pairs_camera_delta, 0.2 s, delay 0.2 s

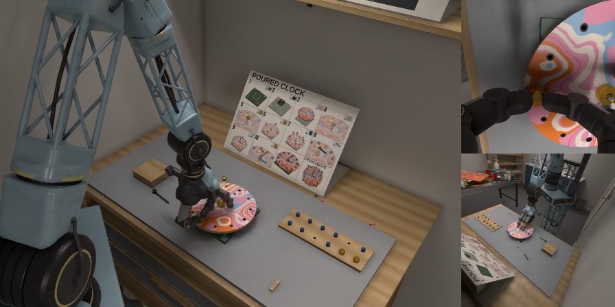R -85 182 1186, 5 75 66, 63 -53 57, 9, tips 0 -18 159, 30 94 176, 0 14 160, -30 95 176. Camera 1778, 2 -80 -59

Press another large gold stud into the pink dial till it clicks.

position x=+1 y=+9 z=+8 grip=-9 thumb thumb_x=+0 thumb_y=+12 thumb_z=-8 index index_x=+0 index_y=+0 index_z=+0 middle middle_x=+0 middle_y=-18 middle_z=-11 ring ring_x=+0 ring_y=+0 ring_z=+0
